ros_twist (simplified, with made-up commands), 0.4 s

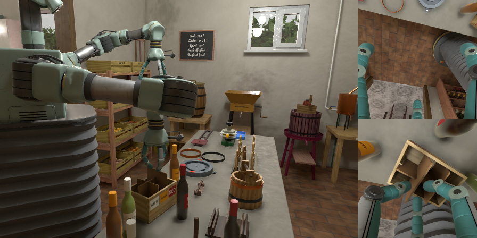R 400 -126 165, 1 0 -100, -86 -51 -1, 24, tips 0 -20 146, 17 10 146, -18 10 146. L 540 286 474, 0 0 -100, 0 -100 0, 142, tips 0 82 147, 71 -41 147, -71 -41 147. Base. Camera 124 -932 536, 40 89 -22, 91 -41 2

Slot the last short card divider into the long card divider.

right_twist: {linear: {x: 0.018, y: 0.008, z: -0.030}, angular: {x: 0.00, y: 0.00, z: 0.00}}
right_gripper: {position: 0.024}
right_thumb: {thumb_x: 0.000, thumb_y: 0.000, thumb_z: 0.000}
right_index: {index_x: 0.000, index_y: 0.000, index_z: 0.000}
right_middle: {middle_x: 0.000, middle_y: 0.000, middle_z: 0.000}
left_twist: {linear: {x: 0.000, y: 0.000, z: 0.000}, angular: {x: 0.00, y: 0.00, z: 0.00}}
left_gripper: {position: 0.142}
left_thumb: {thumb_x: 0.000, thumb_y: 0.000, thumb_z: 0.000}
left_index: {index_x: 0.000, index_y: 0.000, index_z: 0.000}
left_middle: {middle_x: 0.000, middle_y: 0.000, middle_z: 0.000}
cmd_vel: {linear: {x: 0.000, y: 0.000}, angular: {z: 0.000}}
